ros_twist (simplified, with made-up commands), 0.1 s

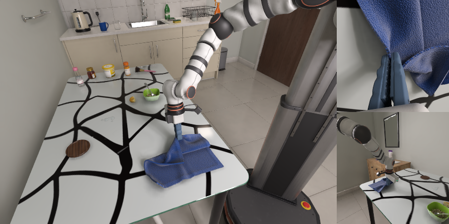R 226 -477 45, 15 16 -97, 68 70 22, 4. Camera 692 -250 553, -70 -40 -59, -47 88 -5

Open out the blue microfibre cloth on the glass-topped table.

twist: {linear: {x: -0.116, y: -0.119, z: -0.043}, angular: {x: 0.07, y: 0.00, z: -0.07}}
gripper: {position: 0.000}
